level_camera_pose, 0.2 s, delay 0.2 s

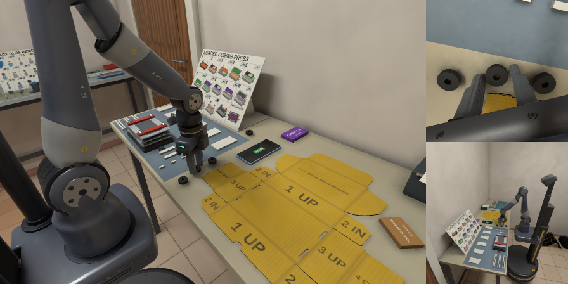R -84 424 568, 0 100 0, 41 0 91, 36. Base. Camera 445, -4 51 86, 100 7 0
R479606392500600500541500591036 B500500500

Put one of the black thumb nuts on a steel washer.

R479609392500600500541500591036
